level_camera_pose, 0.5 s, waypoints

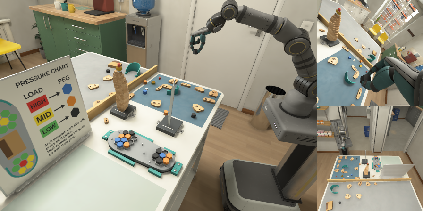R 201 309 918, 0 100 0, -85 0 53, 8, tips 13 25 104, 13 54 105, 5 38 52. Base. Camera 596, 4 58 82, 100 -7 0
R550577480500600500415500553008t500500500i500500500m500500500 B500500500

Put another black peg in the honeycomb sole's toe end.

R550577479500600500415500553000t501510497i502489497 B511555473
